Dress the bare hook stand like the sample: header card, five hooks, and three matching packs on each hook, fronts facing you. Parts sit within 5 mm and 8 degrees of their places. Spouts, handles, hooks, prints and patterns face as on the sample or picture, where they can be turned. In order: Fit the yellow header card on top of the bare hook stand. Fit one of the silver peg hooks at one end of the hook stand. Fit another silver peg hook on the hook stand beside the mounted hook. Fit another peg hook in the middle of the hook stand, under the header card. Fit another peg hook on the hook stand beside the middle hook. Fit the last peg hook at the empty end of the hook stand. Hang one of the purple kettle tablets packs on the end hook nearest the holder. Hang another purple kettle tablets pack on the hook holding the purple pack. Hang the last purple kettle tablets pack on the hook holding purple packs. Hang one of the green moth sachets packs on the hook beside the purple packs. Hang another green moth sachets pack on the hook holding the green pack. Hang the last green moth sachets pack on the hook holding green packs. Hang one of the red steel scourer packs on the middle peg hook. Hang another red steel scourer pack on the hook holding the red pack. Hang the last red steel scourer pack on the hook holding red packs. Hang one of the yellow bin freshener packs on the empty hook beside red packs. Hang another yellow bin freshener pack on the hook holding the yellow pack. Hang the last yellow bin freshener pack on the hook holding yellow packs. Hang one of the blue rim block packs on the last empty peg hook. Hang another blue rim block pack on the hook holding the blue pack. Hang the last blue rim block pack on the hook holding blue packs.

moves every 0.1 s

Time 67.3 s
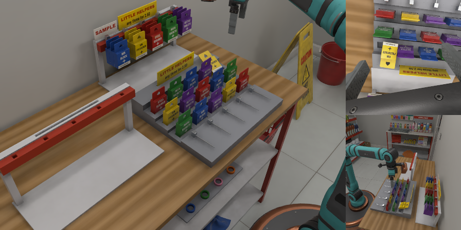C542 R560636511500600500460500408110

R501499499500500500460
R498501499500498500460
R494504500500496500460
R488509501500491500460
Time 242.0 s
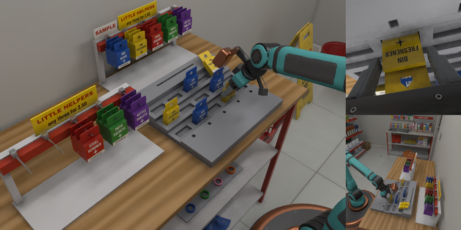C542 R561699503464587533431499427069

hold
R501499500500500500497
hold
R501499500500500500497
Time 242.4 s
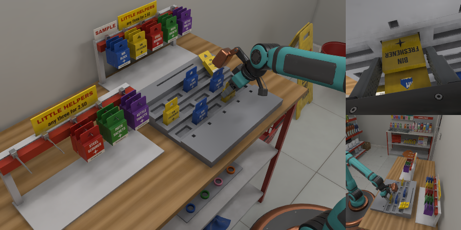C542 R561700503464587533431499427066

hold
R500499499500500500497
hold
R500498499500500500497
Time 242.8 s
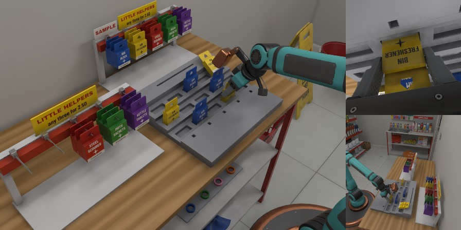C542 R561700503464588533431499427060

R501498499
R501498499500500500497
R501499499
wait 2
R501491499
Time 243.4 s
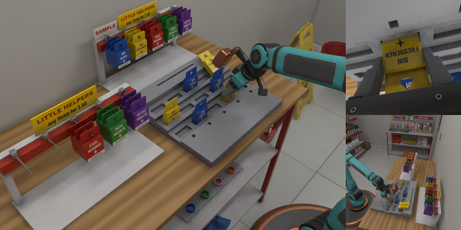C542 R561699503465588533431499427057

R500481499
R499466497
R495455494
R489448485
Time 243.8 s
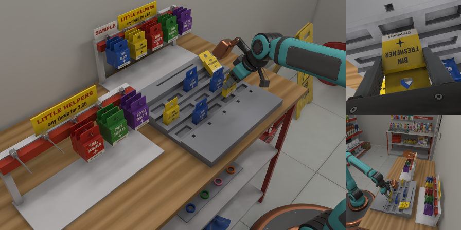C542 R560688502465588533431499427057

R481448477
R472456466
R466467459
R462478453
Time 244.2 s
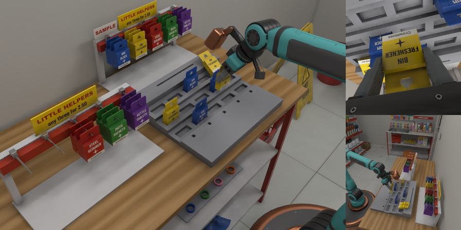C542 R550673490465588533431500427057

R460485451
R459490450
R458491449
R458492449
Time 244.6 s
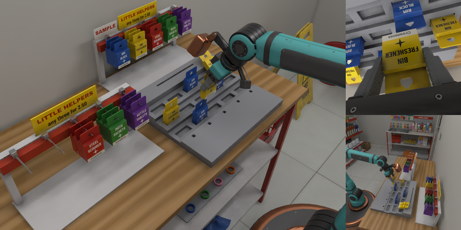C542 R536670472465588533431500428057

R457492449
R457493450
R457493450
R456494450
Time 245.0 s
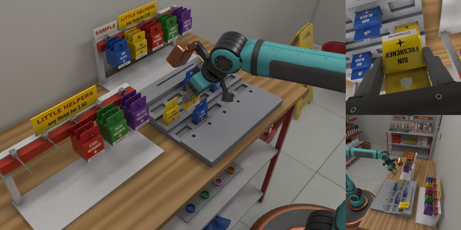C542 R521667455465588533431500428057

R456495451499500500500
R455496452
R454495452
R454496452499499500500
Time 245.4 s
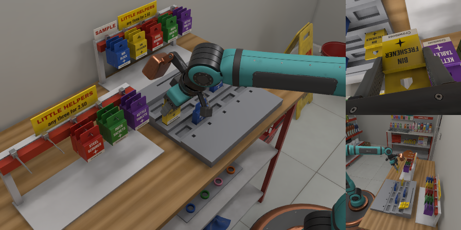C542 R505665438465588533431500428057

R453497453
R453499454
R452499454
R451499455
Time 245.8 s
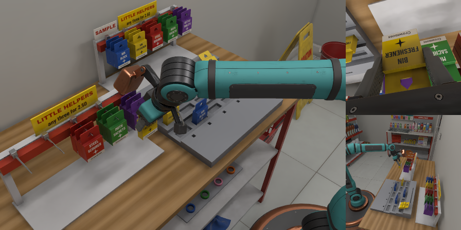C542 R488665421466588533431500427057

R451500456
R450501457499500500500
R450502458
R450503459
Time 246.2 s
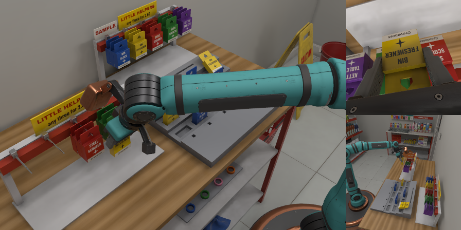C542 R470666405466588532431500428057

R450503460
R451504463
R454504467
R461505473
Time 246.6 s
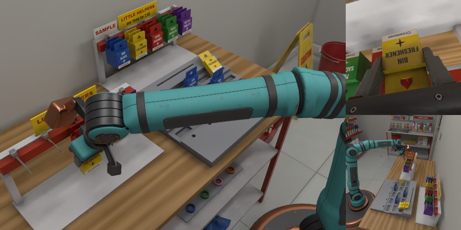C542 R453668392466588532431500428057

R468504479
R477502485
R485501490
R493500494
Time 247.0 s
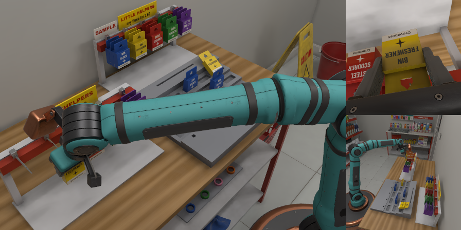C542 R445669387466588532431500427057

R498500498
hold
R501498501
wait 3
R502498501
R502497502
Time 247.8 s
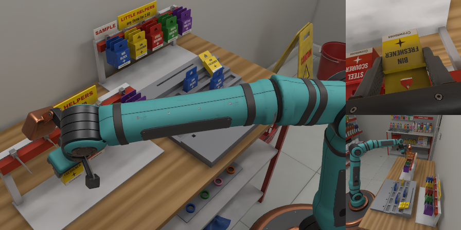C542 R444669386466588532431500427057

hold
hold
hold
R496499505
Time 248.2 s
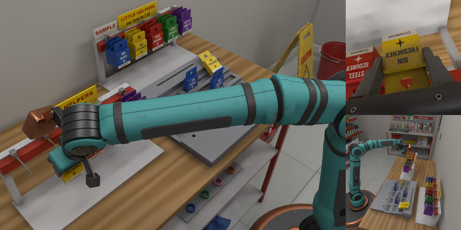C542 R444669387466588532431500427057

R490500511
R483501518
R479501522
R478501524
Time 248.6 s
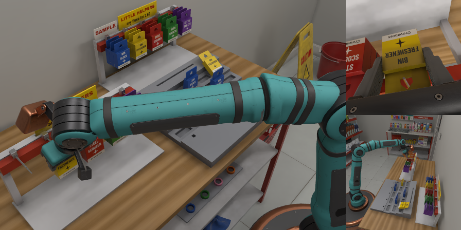C542 R438670393466588532431500427057

R479502522
R484502518
R489503513
R495501507
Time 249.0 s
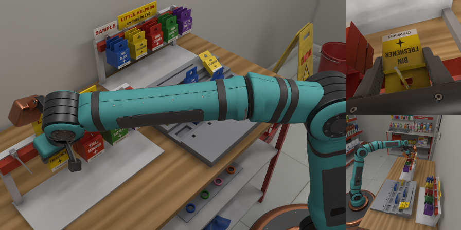C542 R432671399466588532431500427057

hold
hold
R501499500
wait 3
R501499501500500500512
hold
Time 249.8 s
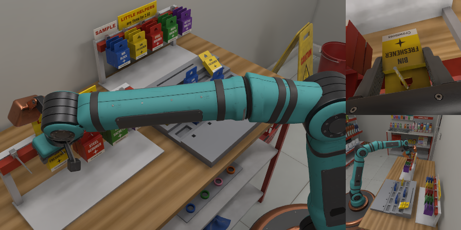C542 R431672399466588532431500427057

hold
hold
R502498500
hold
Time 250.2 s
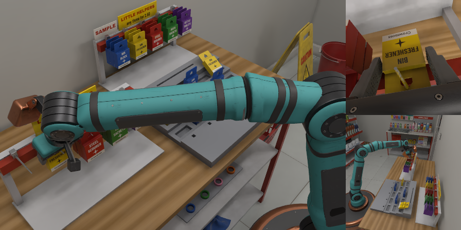C542 R431672399466588532431500427069

hold
hold
R503495499
R505488497
R510476492
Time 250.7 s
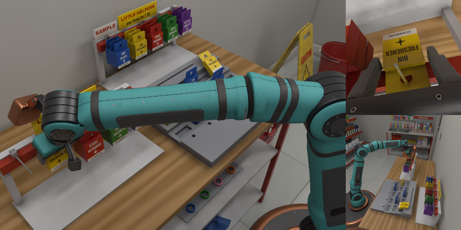C542 R432670398466588532431500427069

R514463487
R519453484
R523448482
R527453484
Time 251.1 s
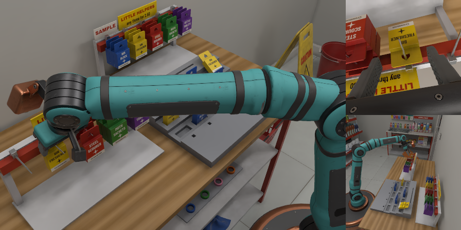C542 R439654392466588532431500427069

R530462487
R534476493
R538492500
R544505508
